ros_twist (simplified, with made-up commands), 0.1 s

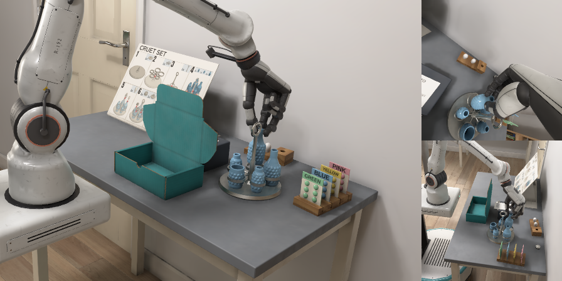R 597 -231 953, -17 -17 -97, 97 -19 -14, 11, tips 20 49 176, 34 79 178, 9 81 177, -14 61 80, -31 59 72. Base. Camera -476 -986 1388, 71 62 -35, 68 -73 8

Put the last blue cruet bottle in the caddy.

twist: {linear: {x: -0.001, y: -0.004, z: -0.002}, angular: {x: 0.00, y: 0.00, z: 0.00}}
gripper: {position: 0.000}
thumb: {thumb_x: 0.000, thumb_y: 0.000, thumb_z: 0.000}
index: {index_x: 0.000, index_y: 0.000, index_z: 0.000}
middle: {middle_x: 0.000, middle_y: 0.000, middle_z: 0.000}
ring: {ring_x: 0.000, ring_y: 0.000, ring_z: 0.000}
little: {little_x: 0.000, little_y: 0.000, little_z: 0.000}
cmd_vel: {linear: {x: 0.000, y: 0.000}, angular: {z: 0.00}}
